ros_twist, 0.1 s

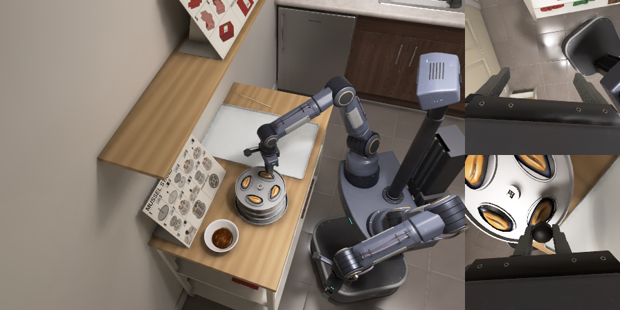R 491 -169 190, 0 1 -100, 15 -99 -1, 32. L 377 343 181, 6 -6 -100, -70 -71 0, 110. Base. Camera 664 682 1503, -2 -59 -81, -98 16 -10

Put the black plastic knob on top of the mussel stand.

right_twist: {linear: {x: 0.084, y: 0.097, z: 0.019}, angular: {x: 0.04, y: -0.01, z: 0.70}}
right_gripper: {position: 0.000}
left_twist: {linear: {x: 0.000, y: 0.000, z: 0.000}, angular: {x: 0.00, y: 0.00, z: 0.00}}
left_gripper: {position: 0.110}
cmd_vel: {linear: {x: 0.000, y: 0.000}, angular: {z: 0.00}}
